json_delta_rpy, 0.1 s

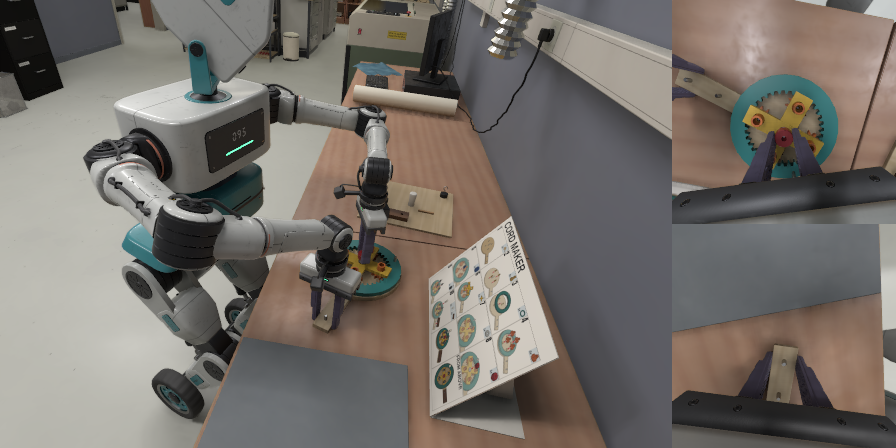R 449 -94 15, 0 0 -100, -100 1 0, 42. L 451 118 63, 0 0 -100, -59 81 0, 30. Base. Camera 690 -639 730, -32 74 -59, 89 45 8

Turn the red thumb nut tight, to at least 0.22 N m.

{"right": {"grip": 0.25}, "left": {"rotation": {"roll": 0.0, "pitch": 0.0, "yaw": -11.8}, "grip": 0.21}}
